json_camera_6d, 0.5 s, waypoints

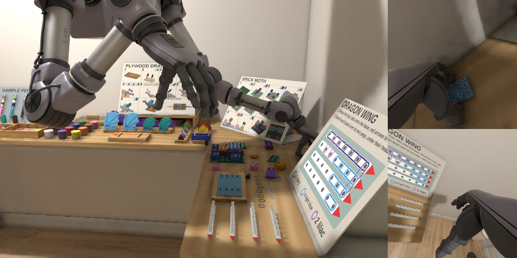R -18 -42 601, 1 97 24, 88 11 -47, 96, tips 15 -12 123, 26 105 124, 5 106 125, -16 106 122, -40 102 103. L 450 114 1212, 0 97 24, -98 -4 18, 36, tips 15 -11 113, 24 -80 114, 5 -44 74, -11 -40 66, -27 -38 60. Base. Camera 414, -1 -97 -25
{"right": {"position": [-0.018, -0.042, 0.601], "rotation": [0.479, -0.217, 0.850, 0.878, 0.107, -0.467], "gripper": 0.096, "thumb": [0.015, -0.012, 0.123], "index": [0.026, 0.105, 0.124], "middle": [0.005, 0.106, 0.125], "ring": [-0.016, 0.106, 0.122], "little": [-0.040, 0.102, 0.103]}, "left": {"position": [0.450, 0.114, 1.212], "rotation": [-0.179, 0.237, -0.955, -0.984, -0.039, 0.175], "gripper": 0.036, "thumb": [0.015, -0.011, 0.113], "index": [0.024, -0.080, 0.114], "middle": [0.005, -0.044, 0.074], "ring": [-0.011, -0.040, 0.066], "little": [-0.027, -0.038, 0.060]}, "base": [0.000, 0.000, 0.000]}

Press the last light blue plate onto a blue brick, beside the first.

{"right": {"position": [-0.018, -0.043, 0.601], "rotation": [0.489, -0.219, 0.844, 0.872, 0.112, -0.476], "gripper": 0.096, "thumb": [0.015, -0.012, 0.123], "index": [0.026, 0.105, 0.124], "middle": [0.005, 0.106, 0.125], "ring": [-0.016, 0.106, 0.122], "little": [-0.040, 0.102, 0.103]}, "left": {"position": [0.449, 0.121, 1.214], "rotation": [-0.180, 0.239, -0.954, -0.984, -0.036, 0.176], "gripper": 0.028, "thumb": [0.016, -0.017, 0.108], "index": [0.024, -0.075, 0.110], "middle": [0.005, -0.043, 0.074], "ring": [-0.011, -0.040, 0.066], "little": [-0.027, -0.038, 0.060]}, "base": [0.000, 0.000, 0.000]}
